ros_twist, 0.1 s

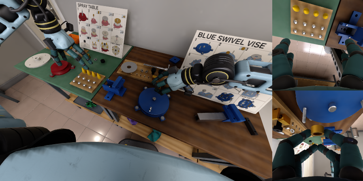R 400 -30 115, 22 64 -73, -94 35 1, 22, tips 19 -19 131, 19 19 131, -19 6 127, -19 -6 127. L 402 353 181, 0 0 -100, 0 -100 0, 112, tips 19 66 131, 19 -66 131, -19 -66 131, -19 66 131. Base. Camera 122 14 454, 55 11 -83, 19 -98 0

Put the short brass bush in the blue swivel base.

right_twist: {linear: {x: -0.066, y: 0.007, z: -0.093}, angular: {x: 0.09, y: -0.06, z: 0.22}}
right_gripper: {position: 0.007}
right_thumb: {thumb_x: 0.000, thumb_y: 0.000, thumb_z: 0.000}
right_index: {index_x: 0.000, index_y: 0.010, index_z: 0.000}
right_middle: {middle_x: 0.000, middle_y: 0.016, middle_z: 0.002}
right_ring: {ring_x: 0.000, ring_y: 0.000, ring_z: 0.000}
left_twist: {linear: {x: 0.000, y: 0.000, z: 0.000}, angular: {x: 0.00, y: 0.00, z: 0.00}}
left_gripper: {position: 0.112}
left_thumb: {thumb_x: 0.000, thumb_y: 0.000, thumb_z: 0.000}
left_index: {index_x: 0.000, index_y: 0.000, index_z: 0.000}
left_middle: {middle_x: 0.000, middle_y: 0.000, middle_z: 0.000}
left_ring: {ring_x: 0.000, ring_y: 0.000, ring_z: 0.000}
cmd_vel: {linear: {x: 0.000, y: 0.000}, angular: {z: 0.00}}
